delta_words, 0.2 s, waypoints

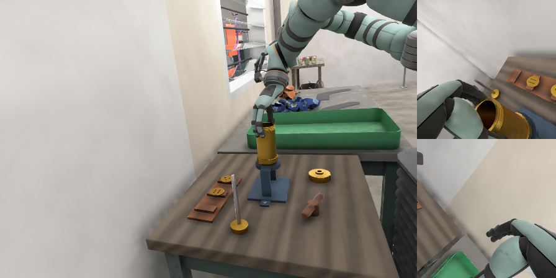R 211 97 952, 0 100 0, -96 0 30, 81, tips 13 -10 103, 18 89 104, 3 90 105. L 121 211 668, 0 100 0, 62 1 78, 54, tips 13 -6 105, 17 -72 105, 3 -72 105. Camera 391, -4 31 95, 99 14 0

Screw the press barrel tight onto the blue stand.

R right 0 tipaway 0 L down 1 cw 1 close 8t500497500i500506500m500505500
